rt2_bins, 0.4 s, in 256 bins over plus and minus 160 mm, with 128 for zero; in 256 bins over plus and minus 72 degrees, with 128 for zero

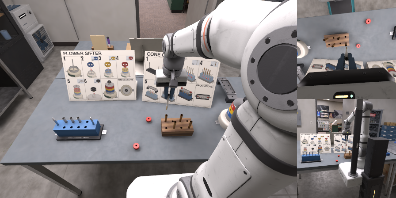R 421 35 245, 1 -1 -100, 5 100 -1, 10. Base. Camera 3 145 684, 68 -4 -73, -6 -100 0

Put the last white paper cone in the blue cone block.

0 129 203 128 128 128 128 235 128 128 128
